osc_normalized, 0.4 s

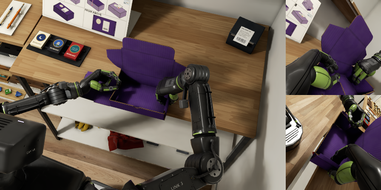R 516 -221 38, 3 -14 -99, -6 99 -14, 4, tips 16 37 123, 23 57 124, 6 57 123, -10 44 55, -22 42 51. L 495 -18 69, 11 -98 -17, -98 -7 -20, 7, tips 19 -38 123, 23 -61 125, 7 -59 124, -10 -40 65, -22 -39 59. Base. Camera -35 -328 1068, 46 17 -87, 37 -93 1

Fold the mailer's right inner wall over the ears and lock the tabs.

[0.000, -0.002, -0.014, 0.004, 0.004, 0.005, 0.81, -0.007, -0.088, 0.021, 0.004, 0.036, 0.005, 0.007, 0.042, 0.009, 0.001, 0.000, -0.012, 0.000, 0.000, 0.000, 0.001, 0.002, -0.001, 0.000, 0.000, 0.000, 0.67, 0.000, 0.000, 0.000, 0.000, 0.000, 0.000, 0.000, 0.000, 0.000, 0.000, 0.000, 0.000, 0.000, 0.000, 0.000, 0.000, 0.000, 0.000]
